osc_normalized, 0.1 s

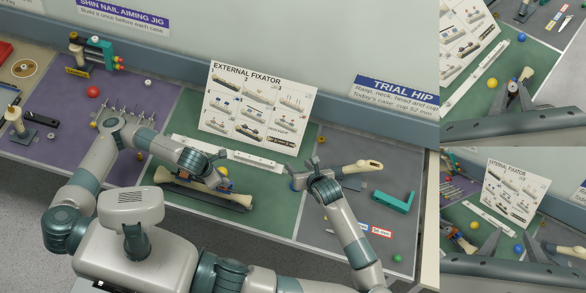R 585 -352 230, 67 37 -64, 48 -88 -1, 58. L 494 -121 143, 35 -36 -86, -71 -70 0, 26. Base. Camera -350 -272 1635, 54 12 -83, 29 -95 6

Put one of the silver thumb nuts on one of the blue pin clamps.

[0.000, 0.000, 0.000, 0.000, 0.000, 0.000, 0.09, 0.001, 0.000, 0.005, 0.006, 0.011, -0.001, 0.34, 0.000, 0.000, 0.000]
